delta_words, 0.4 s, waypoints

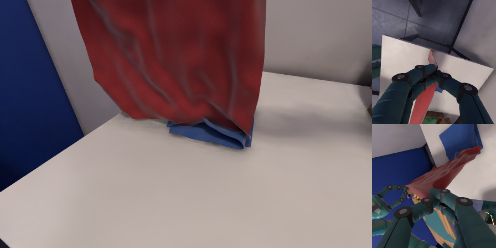R 71 -83 186, -63 71 32, 45 66 -60, 0, tips 0 3 142, 12 0 146, -12 3 148. L -152 -50 297, 9 99 7, 19 -9 98, 0, tips 0 5 145, 12 -5 146, -12 -3 147. Base. Head 26 35. Camera 192, 0 58 81, 100 0 0

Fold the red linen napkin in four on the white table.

R left 12 near 26 tipaway 0t500516490i500484491m500480488 L left 13 near 27 tipaway 0t500476486i500518490m500520489 B500500500
